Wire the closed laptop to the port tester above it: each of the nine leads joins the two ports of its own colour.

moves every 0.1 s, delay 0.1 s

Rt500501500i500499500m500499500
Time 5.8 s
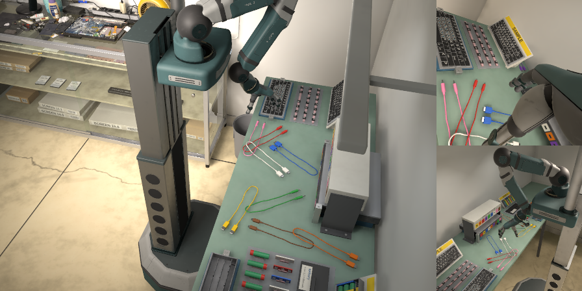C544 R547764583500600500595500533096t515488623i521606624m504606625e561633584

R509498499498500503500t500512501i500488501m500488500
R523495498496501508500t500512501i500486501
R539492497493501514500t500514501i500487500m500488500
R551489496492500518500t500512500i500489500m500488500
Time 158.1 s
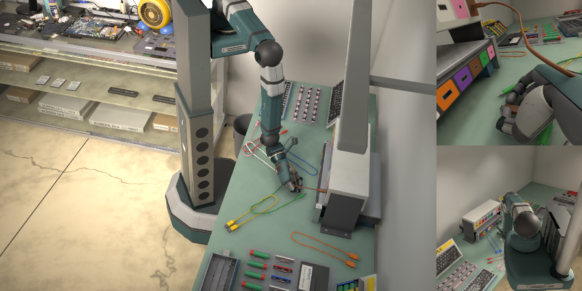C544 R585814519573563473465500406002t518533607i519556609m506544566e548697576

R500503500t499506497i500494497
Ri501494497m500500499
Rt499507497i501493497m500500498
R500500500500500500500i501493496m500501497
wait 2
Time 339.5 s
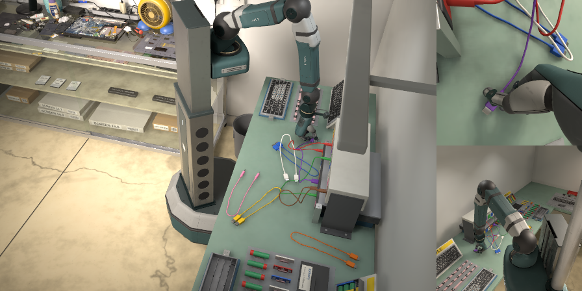C544 R606813594555580525427560467000t552547617i520545619m506541564e574670609

Rt487504502i501501501
Rt487504501
Rt487503502i501499500
Rt487502502i501499499
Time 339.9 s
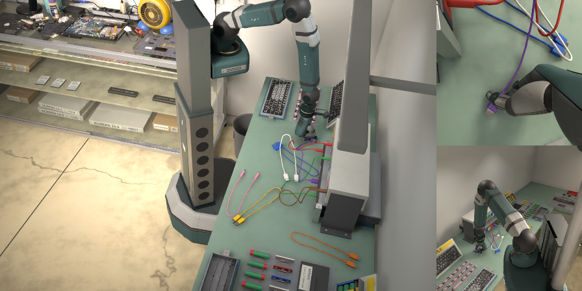C544 R606813594555580525427560467000t548546618i521546620m506541564e574670609

Rt486504501
hold
Rt489505501
hold
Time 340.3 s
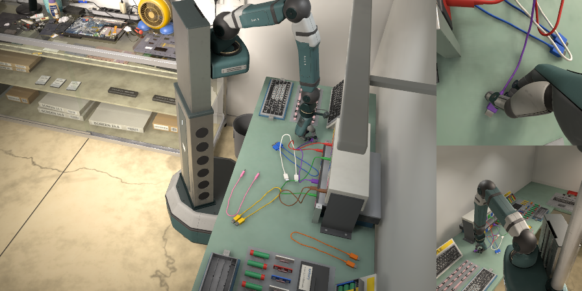C544 R606813594555580525427560467000t548545619i521545619m506541564e574670609

hold
R500496500
R500490500
R500479500
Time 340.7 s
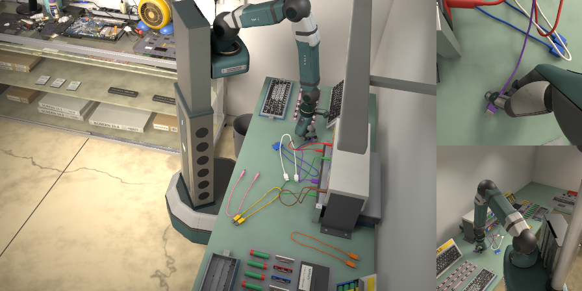C544 R606810594555580525427560467000t549545619i521546620m506541564e573668610

R499469499500501500500
R496459492500505500500
R492454484500509500500
R489453478500512500500
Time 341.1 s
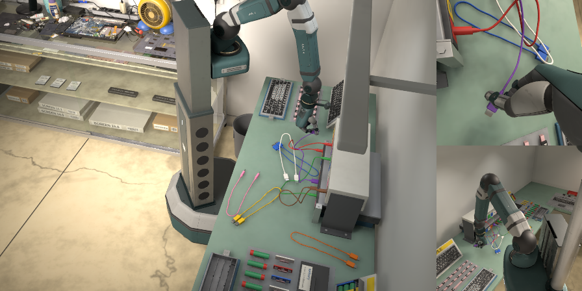C544 R604795590557580521425560472000t549545619i521546620m506541564e565655613

R488454476500514500500
R488455476500514500500
R489456475500514500500
R489456475500514500500
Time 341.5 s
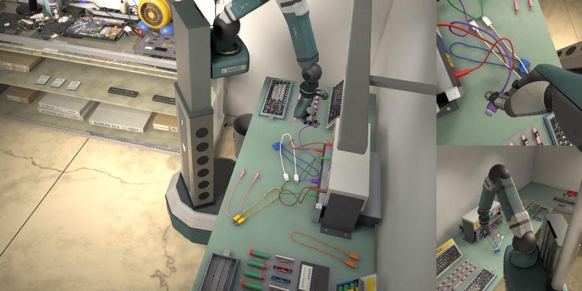C544 R599773578560580507421561490000t549545619i521546620m506541564e552644616

R489457473501515500500
R490465467501517501500
R493477459500519500500
R498495454500520500500
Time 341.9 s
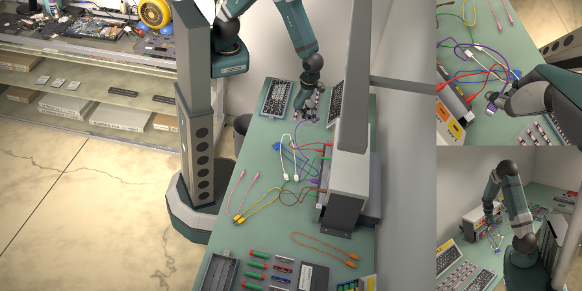C544 R595760564560580493421560508000t549545619i521546620m506541564e544639616

R502510452500520500500
R504518452500518500500
R505520456500516500500
R507521469500511500500
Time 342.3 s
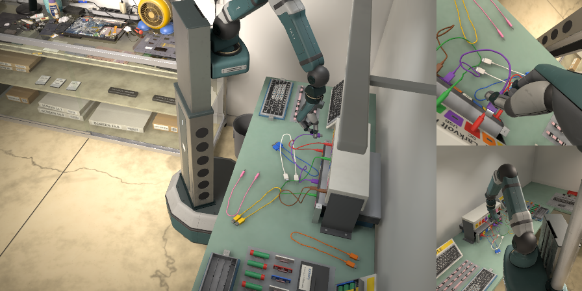C544 R597767542555580477426559532000t549545619i521546620m506541564e549650603

R509520482499505499500
R509517492
R508514496
R505508499
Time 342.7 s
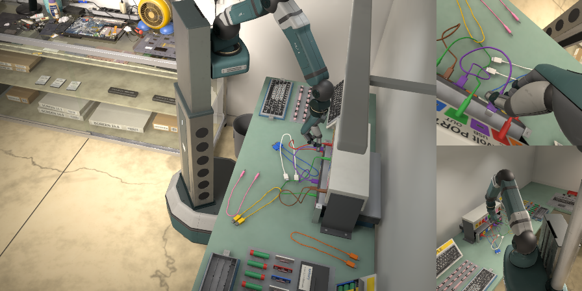C544 R600774538555580475427560533000t549545619i521546620m506541564e553657598

hold
hold
hold
hold
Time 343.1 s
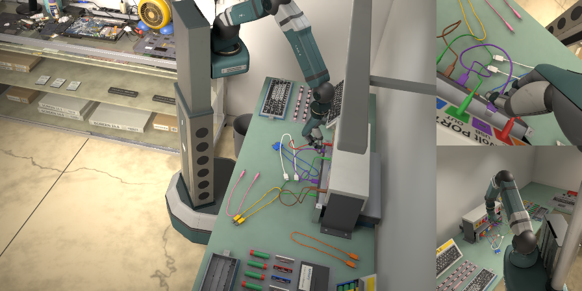C544 R601774538555580475427560533000t549545619i521546620m506541564e553657598

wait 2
R501500500
R504500499
R507500498
R509500498500499500500
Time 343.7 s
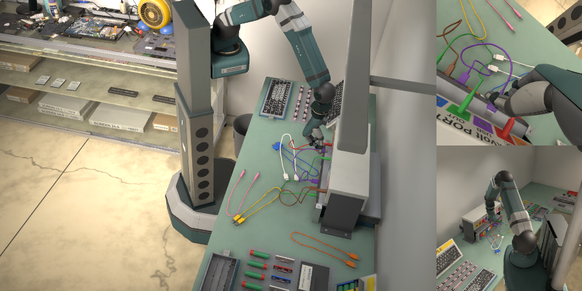C544 R602774538555580475427560533000t549545619i521546620m506541564e554658598

R508500498
R505500499
R504499499
R504499499
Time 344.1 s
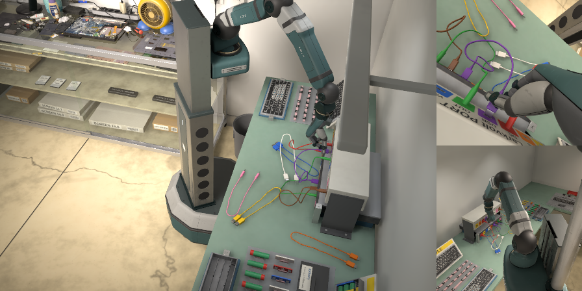C544 R605774537555580476427560532000t549545619i521546620m506541564e555660598

R505500499
R505500499
R506499498
R507500498
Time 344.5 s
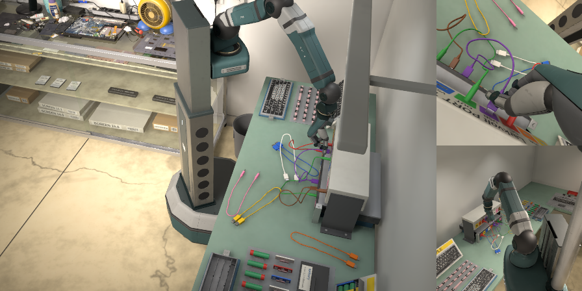C544 R606774537555580476427560532000t549548618i522548620m506541564e556660598

R508500497
R508501497
R509501497
R510501496
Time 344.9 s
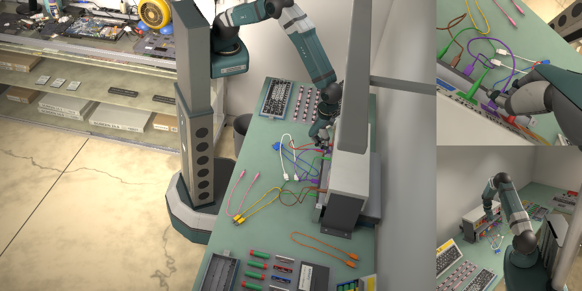C544 R607774537555580476427560533000t549550617i522549621m506541564e556661598

R511501496
R511501495
hold
R508502496
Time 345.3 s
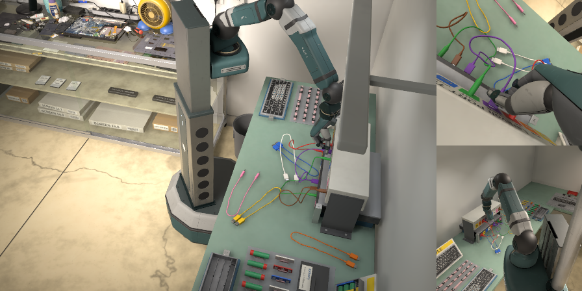C544 R609774537555580476427560533000t549550616i522550621m506541564e557662597

hold
hold
R505501498t493500502
R503501499
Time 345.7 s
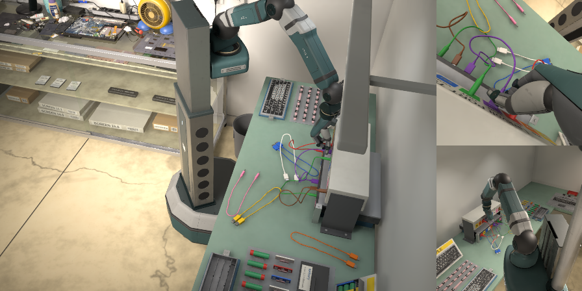C544 R609774537555580475427560533000t549550616i522549621m506541564e557662598

R501501500
R499501501i500498499
R499501501
Rt495501501
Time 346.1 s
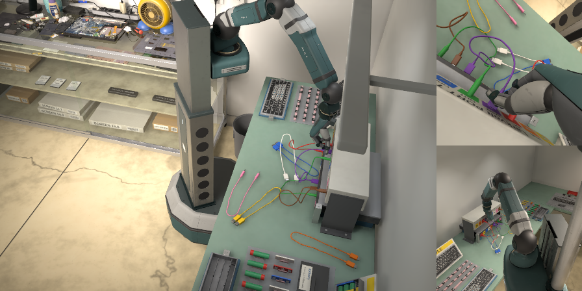C544 R608774537555580476427560532000t550548617i522548620m506541564e556661598

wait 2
Rt503494501
hold
Rt503494501
Rt504494501
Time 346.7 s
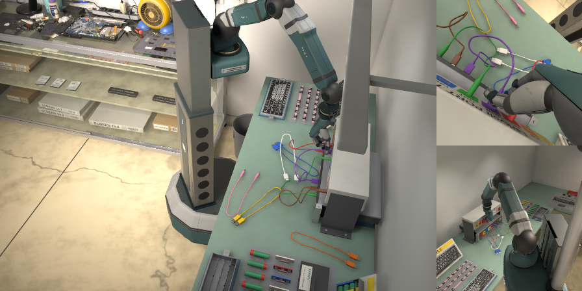C544 R608774537555580476427560532000t553543618i522548620m506541564e556661598

Rt505494500
Rt505495499
Rt505497499
Rt505499499
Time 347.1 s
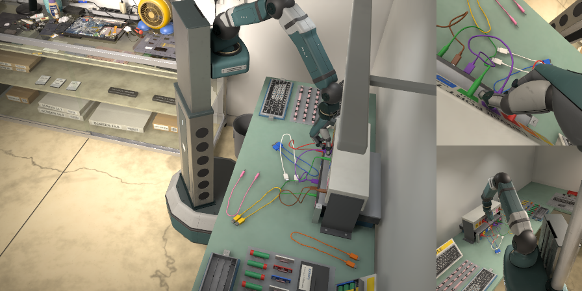C544 R608774537555580476427560532000t559538617i522548620m506541564e556661598

Rt505500498
Rt504499499
hold
Rt502499500
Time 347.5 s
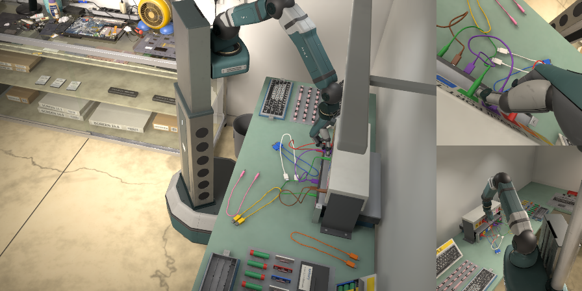C544 R608774537555580476427560532000t565536616i522548620m506541564e556661598

R500499500t501499500
R499495501
R496490502
R490484504500501500500
R485480506500500500500t495504501
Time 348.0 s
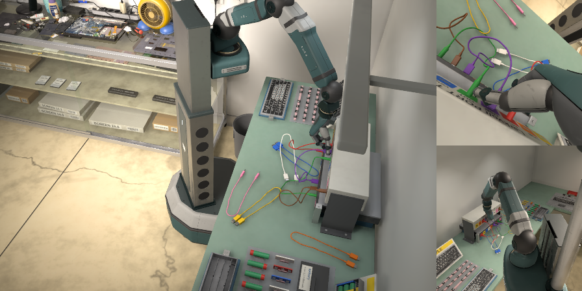C544 R607771538555580476427560532000t566535616i522547620m506541564e555658599

R481480511500492500500t492507501
R480483516499482500500t491508501
R484490518498474499500t493506500
R489496519498469499500
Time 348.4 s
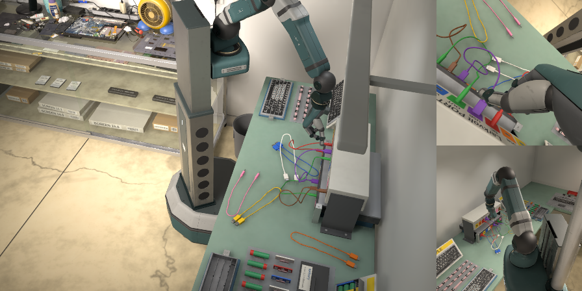C544 R599764543559579484423561518000t557542617i522547620m506541564e548648605

R493500519498467500500t498502500
R494501519498467500500t499501500
R494501518497467500500
R494501518497467500500
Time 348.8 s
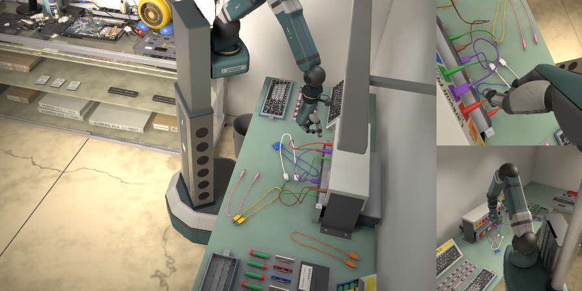C544 R596763552561579511424562478000t554545617i522547620m506541564e545644608

R495500518497467500500
R495501518497467501500
R496501518496467501500
R496500519496466501500
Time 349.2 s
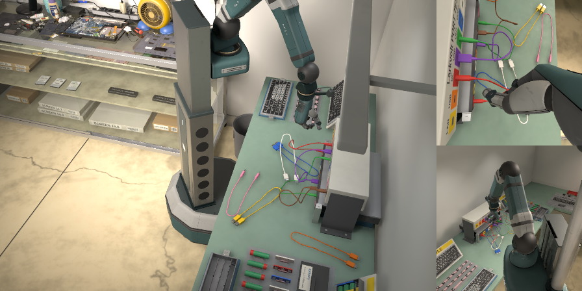C544 R593764562547580537447559439000t554545617i522547620m506541564e543641611

R497500519496466501500
R497500519496467501500
R497501519496467502500
R497500519496467502500
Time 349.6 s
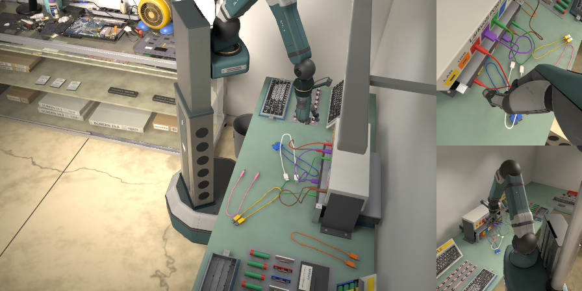C544 R590764570523584550483554417000t554545617i522547620m506541564e542639614

R498500519496467502500
R498500520496467502500
R498500520495467502500
R497500520495467502500
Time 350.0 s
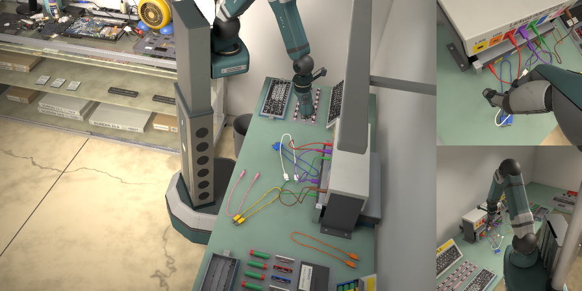C544 R588764577499587550518549415000t554545617i522547620m506541564e542637618

R498501520495467502500
R498500520495467503500
R498500521495468503500
R497501521495468502500
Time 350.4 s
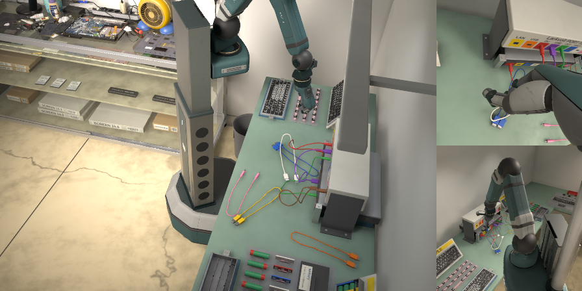C544 R586765585475590536556544430000t554545617i522547620m506541564e541635623

R497501521495467502500
R497501521494467503500
R497500521494467503500
R496500521494468503500
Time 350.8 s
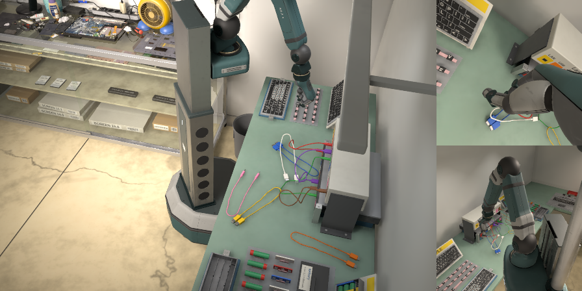C544 R583765594459591508584542465000t554545617i522547620m506541564e540633628

R496501521494468502500
R496501521494469502500
R496501518495473502500
R497500514496479502500
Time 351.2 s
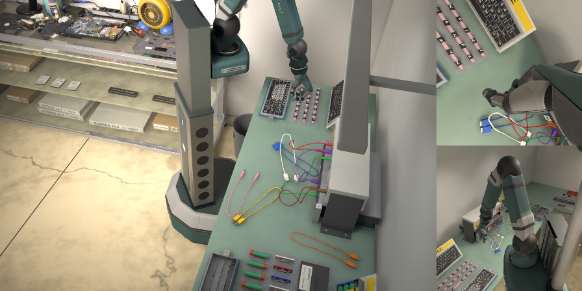C544 R581765601458589481590543501000t554545617i522547620m506541564e539631633

R499501508498488501500
hold
hold
hold
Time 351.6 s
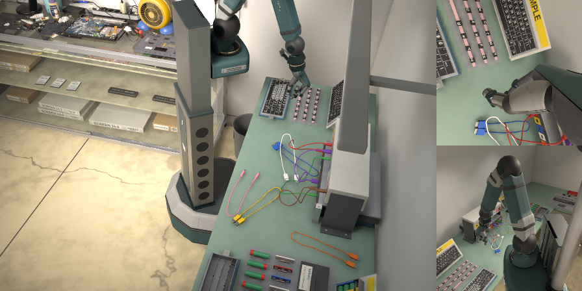C544 R581766603460588475589544510000t554545617i522547620m506541564e539630634

R500499501
R500495500e499496501
R500487500e499488500
R500480500e499480500
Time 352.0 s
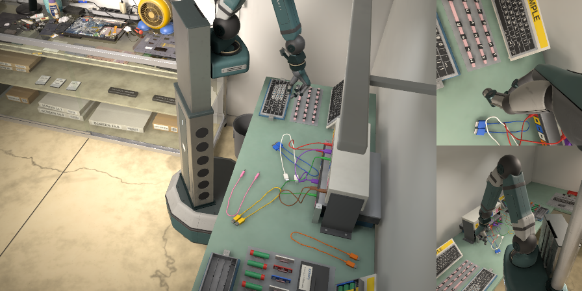C544 R581763603460588475589544510000t554545617i522547620m506541564e538628634

R500475500e497477502
R500475500e496477502
R499477500e498479501
R500479500e500479500
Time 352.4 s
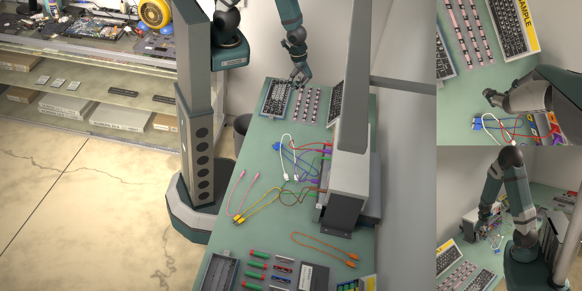C544 R581752603460588475589544510000t554545617i522547620m506541564e537618635

R500480500e501480499
R500484500e504481497
R500491500e506487496
hold
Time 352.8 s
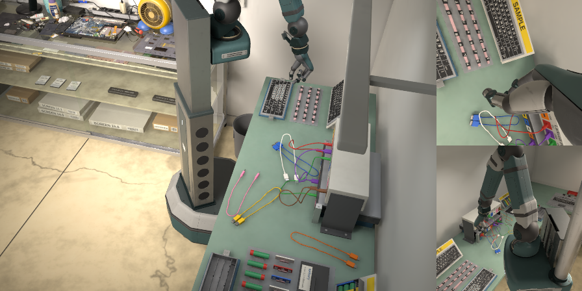C544 R581746603460588475589544510000t554545617i522547620m506541564e538611634

hold
hold
hold
hold
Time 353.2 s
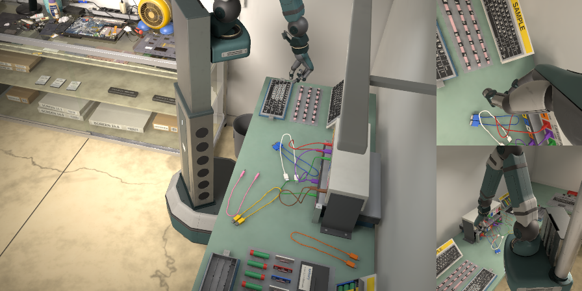C544 R581746603460588475589544510000t554545617i522547620m506541564e538611634

B500500504
B500500512
B500500523
B500500534
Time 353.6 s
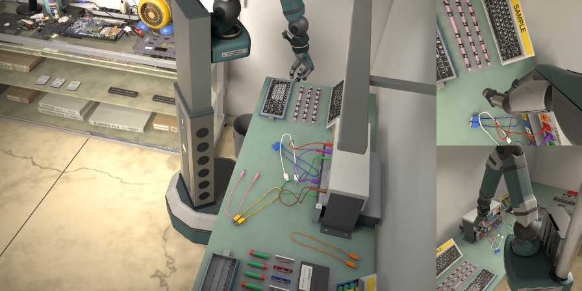C544 R583746607461588473589544514000t554545617i522547620m506541564e539611636

B500500544
B500500554
R500500501 B500500562
B500500568
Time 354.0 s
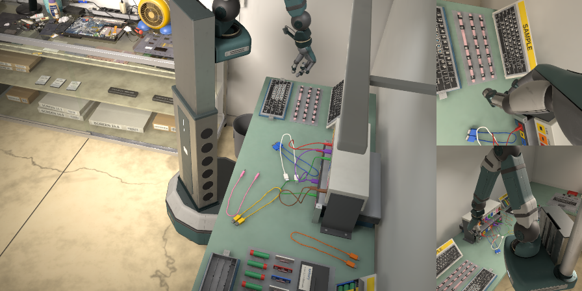C544 R588746622466588467585544528000t554545617i522547620m506541564e540611642

B500500573
B500500577
B500500580
B500500581
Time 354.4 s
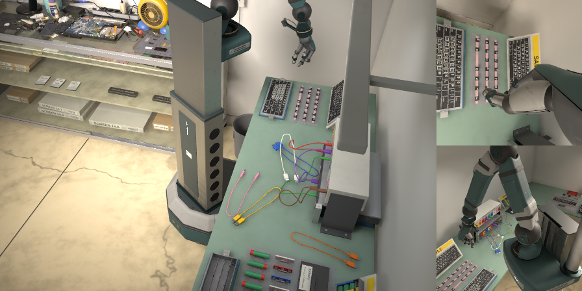C544 R591746643474588460577544547000t554545617i522547620m506541564e540611652

B500500580
B500500577
B500500573
B500500568
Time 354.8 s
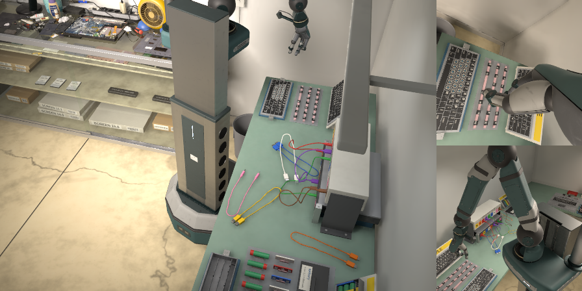C544 R590746662483588456566544562000t554545617i522547620m506541564e538611662

B500500562
B500500554
B500500544
B500500534
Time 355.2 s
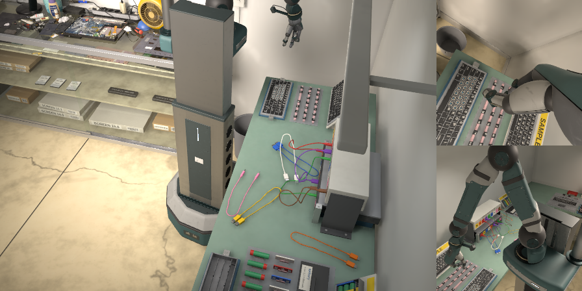C544 R586746677490588454555544571000t554545617i522547620m506541564e535611668

B500500523
R500500499 B500500513
B499500504
B493500500
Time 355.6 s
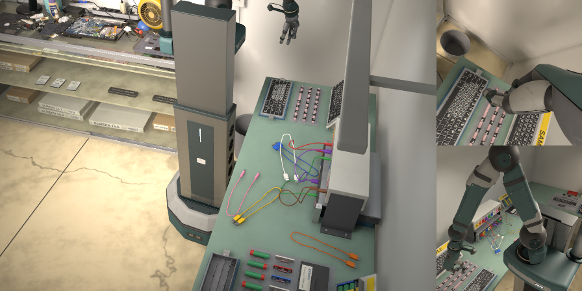C544 R585746681492588453551544574000t554545617i522547620m506541564e533610670

B484500499
B475500499
B468500499
B461500499
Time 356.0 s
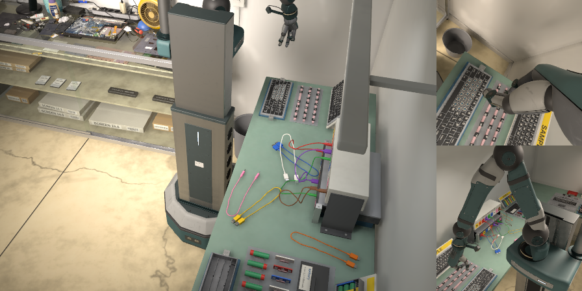C544 R581746672492588453551544574000t554545617i522547620m506541564e530610661

B453500499
B447500499
B442500499
B437500499
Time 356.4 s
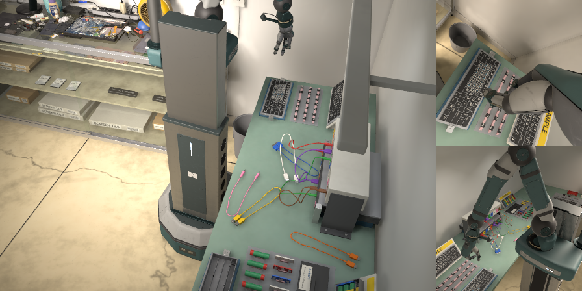C544 R572746648492588453552544574000t554545617i522547620m506541564e522610640

B433500499
B431500499
B429500500
B428500500
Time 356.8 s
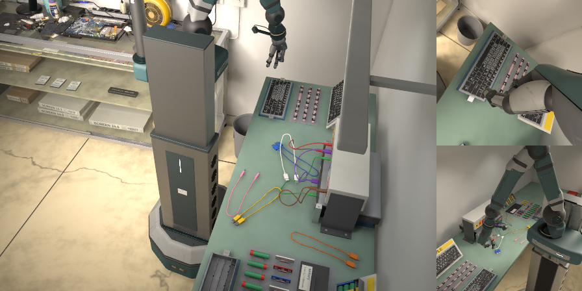C544 R562746624492588453552544574000t554545617i522547620m506541564e511610613

B428500500
B429500499
B432500499
R501500501 B435500499
